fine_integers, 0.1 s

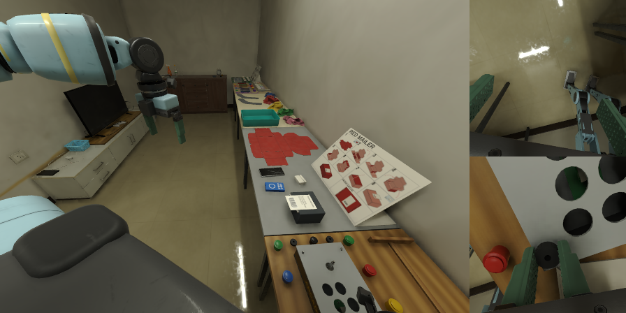R 255 -181 72, -1 0 -100, 38 -93 0, 22. L 418 426 414, 0 0 -100, 0 -100 0, 110. Base. Camera 127 41 648, 72 37 -59, 45 -89 0
25471,-18103,7199,30832,6010,-82,2250,41801,42599,41390,-31407,-16,-76,11000,0,0,0

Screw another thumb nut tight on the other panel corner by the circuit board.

25616,-18146,7199,30867,6019,-77,1811,41934,42475,41373,-31396,-16,-54,11000,-8,-1,-2
